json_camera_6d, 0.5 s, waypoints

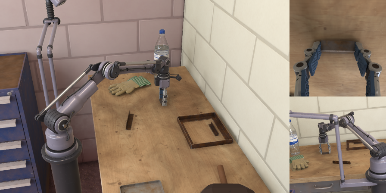R 101 19 1887, 0 86 52, 20 51 -84, 60. Camera 1020, 0 -85 -52
{"arm": {"position": [0.101, 0.019, 1.887], "rotation": [0.980, -0.106, 0.169, 0.199, 0.505, -0.840], "gripper": 0.060}}

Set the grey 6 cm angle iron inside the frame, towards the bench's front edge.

{"arm": {"position": [0.101, 0.002, 1.877], "rotation": [0.980, -0.108, 0.167, 0.199, 0.505, -0.840], "gripper": 0.050}}
